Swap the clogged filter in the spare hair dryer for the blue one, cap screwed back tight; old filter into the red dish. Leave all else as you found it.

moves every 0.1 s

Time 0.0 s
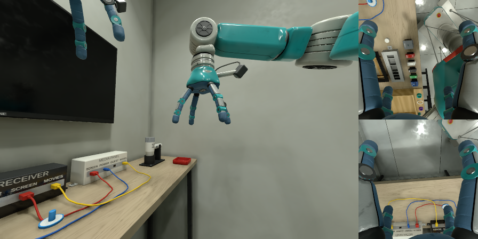C495 R515493324499600500406500467126t500427623i572500623m500572623r428500623e587452315 L461466285500600500594500533126t500573623i573500623m500427623r427500623e404425243

R500499499 L500499499
B502500504
B506500515
B512500532
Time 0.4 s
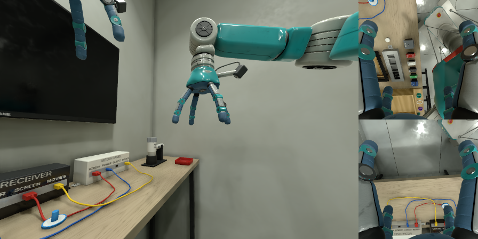C495 R515493324499600500406500467126t500427623i572500623m500572623r428500623e588452313 L461466285500600500594501533126t500573623i573500623m500427623r427500623e404425243

B518501546
R498499501 B523503557
L498499501 B527504564
B529506564
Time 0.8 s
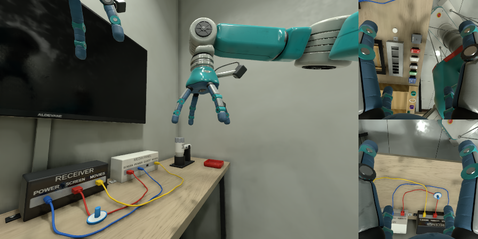C495 R515493324499600500406500467126t500427623i572500623m500572623r428500623e586452315 L460466285500600500594500533126t500573623i573500623m500427623r427500623e404425243

B530508556
B529511547
B526512540
B522514532
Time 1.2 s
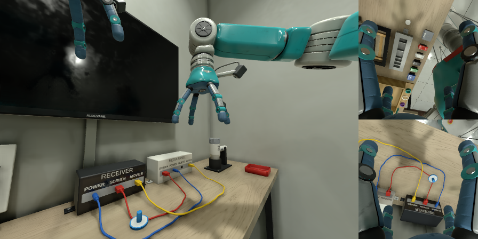C495 R515493324500600500406500467126t500427623i572500623m500572623r428500623e589452312 L460466285500600500594500533126t500573623i573500623m500427623r427500623e405425243

B517516519
B511518505
R502498498 L502498498 B504519491
B499520491
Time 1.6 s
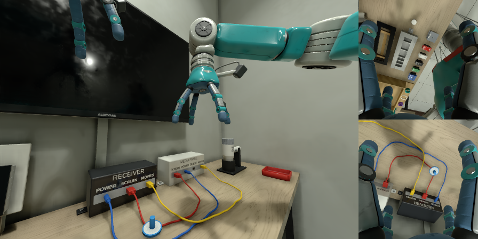C495 R515493324500600500406500467126t500427623i572500623m500572623r428500623e587452314 L460466285500600499594500533126t500573623i573500623m500427623r427500623e404425242

B497519510
B497518533
L498500500 B497519551
R498499500 B497520561
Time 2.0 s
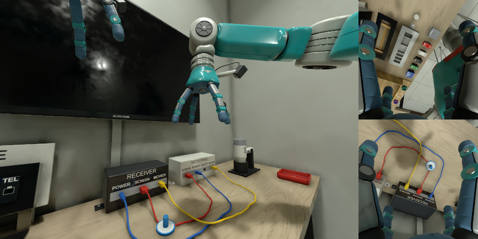C495 R515493324499600500406500467126t500427623i572500623m500572623r428500623e589452313 L460466285500600500594500533126t500573623i573500623m500427623r427500623e404425245

L499499500 B498522565
B498525567
B498527565
L501499499 B497530562
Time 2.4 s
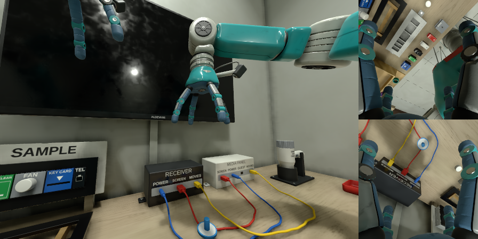C495 R515493324500600500406500467126t500427623i572500623m500572623r428500623e589452312 L460465285500600500594500533126t500573623i573500623m500427623r427500623e404426245

B497532558
B497535552
B497537543
B497539530
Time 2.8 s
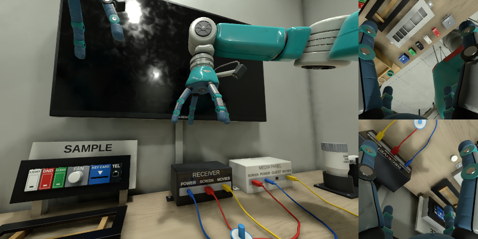C495 R515493324500600500406500467126t500427623i572500623m500572623r428500623e587452314 L460466285500600499594500533126t500573623i573500623m500427623r427500623e404425243

B497541522
R501498497
hold
hold
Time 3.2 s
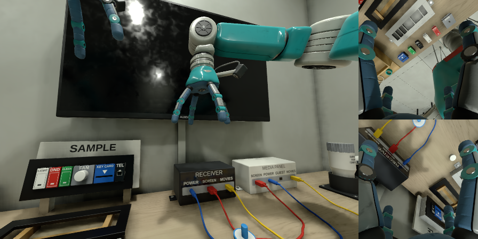C495 R515493323500600500406500467126t500427623i572500623m500572623r428500623e586452314 L460465284500600500594500533126t500573623i573500623m500427623r427500623e404425242

hold
hold
hold
hold
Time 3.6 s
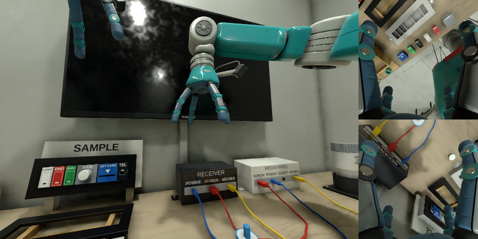C495 R515493323500600500406500467126t500427623i572500623m500572623r428500623e586452314 L460465284500600500594500533126t500573623i573500623m500427623r427500623e404425242

hold
hold
L501499500
R503499500500506500500t500506500i494500500m500494500r506500500 L500499499 B500500500
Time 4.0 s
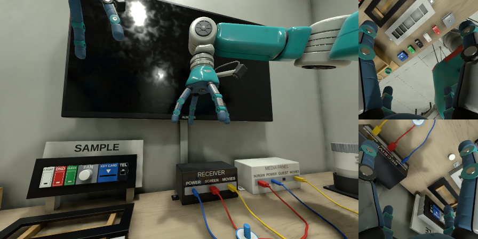C495 R515493324500600500406500467126t500427623i572500623m500572623r428500623e586452315 L460465285500600500594500533126t500573623i573500623m500427623r427500623e404425242

R512499499500525500500t500512500i488500500m500488500r512500500
R522499496500541500500t500511500i489500500m500489500r511500500
R541499500500550500500t500509499i490500499m500490499r510500499 L504499501500501500500
R553502501500551500500t500506500i490500500m500490500r510500500e548497477
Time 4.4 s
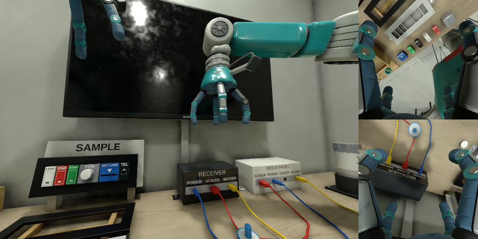C495 R528494324500600500404500528103t500441623i558500623m500558623r442500623e596451311 L461466285500600499594500533126t500573623i573500623m500427623r427500623e404425242

R555500498500550500500t500505500i489500500m500489500r511500500e548497472
R552500498500549500500t500505500i488500500m500488500r512500500 L498498496
R552501502500549499500t500506500i491500500m500491500r509500500
R553502504499549499500t500508500i496500500m500496500r504500500 L499499500500499500500
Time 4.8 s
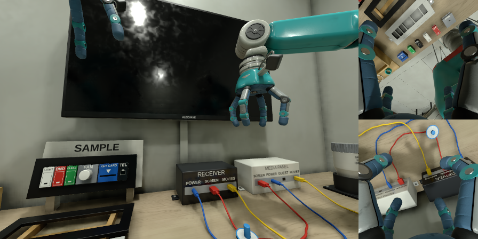C495 R550495325500600500447499585084t500448623i546500623m500546623r454500623e615451299 L460465285500600500594500533126t500573623i573500623m500427623r427500623e404425242

R554501504500550500500t500508500i497500500m500497500r503500500
R554500505500550500500t500501500i493500499m500493499r507500499
R554501508500549499500t500497500i499500500m500499500r501500500
R554502512500549499500t500501500i499500500m500499500r501500500
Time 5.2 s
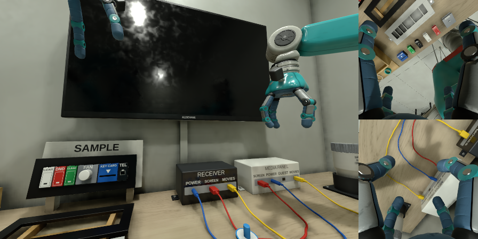C495 R574496328500600500518500598078t500451623i542500623m500542623r458500623e629455286 L460465284500600500594500534126t500573623i573500623m500427623r427500623e403425242

R553501514500550499500t500512499i487500498m500487498r513500498
R552501515500550500500t500505500i501500500m500501500r499500500 L500499499
R551501518500550500500
R551501520500549499500
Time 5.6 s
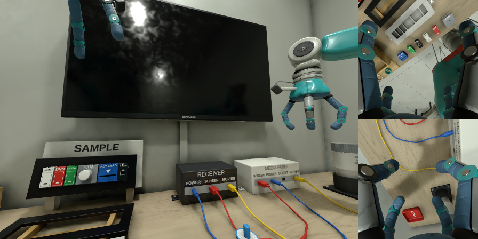C495 R593497335499600500574501567069t500457623i540500623m500540623r460500623e635458277 L460465284500600500594500534126t500573623i573500623m500427623r427500623e403425242

R551501520500549499500
R551501520500549499500
R551501520500550499500
R550501521500550499500
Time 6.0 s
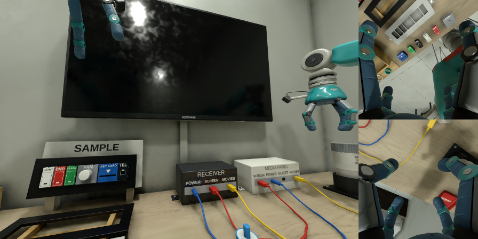C495 R618498345499600499599501490073t500456623i543500623m500543623r457500623e636459276 L460465284500600500594500534126t500573623i573500623m500427623r427500623e403425242

R550501520501549499500
R550501520501549499500
R549501519500549499500e489497518
R545500518500549499500e487498522
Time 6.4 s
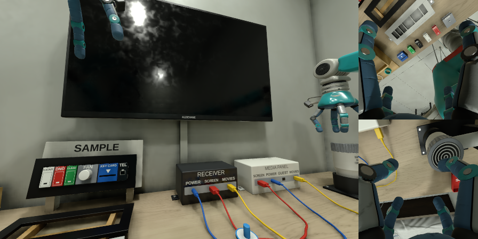C495 R636499353499600499574500433073t500456623i543500623m500543623r457500623e633459282 L460465284500600500594500534126t500573623i573500623m500427623r427500623e403425242

R534498514501550498500e488499519
R523500508500544498500
R511498504501525499500
R503498501501508500500
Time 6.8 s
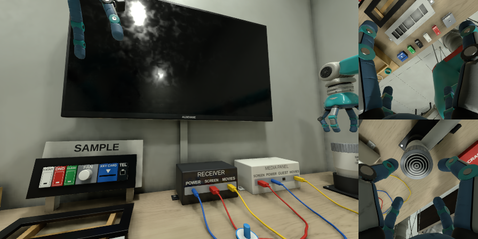C495 R647499357500600500523500403073t500456623i543500623m500543623r457500623e629459289 L460465284500600500594500534126t500573623i573500623m500427623r427500623e403425242

hold
hold
hold
hold
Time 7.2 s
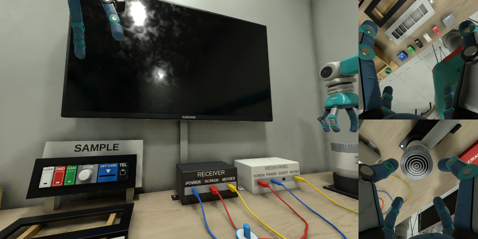C495 R647499357500600500523500403073t500456623i543500623m500543623r457500623e629459288 L460465284500600500594500534126t500573623i573500623m500427623r427500623e403425242

R500498499
hold
R500498499
hold
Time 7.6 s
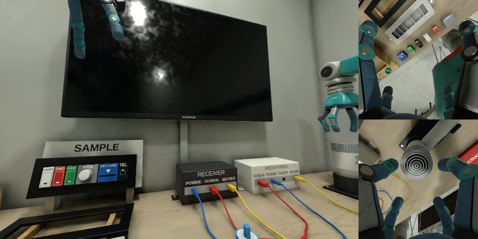C495 R647499357500600500523500403073t500456623i543500623m500543623r457500623e629459288 L460465284500600500594500534126t500573623i573500623m500427623r427500623e403425242

hold
R500504501
R501512503
R502521504
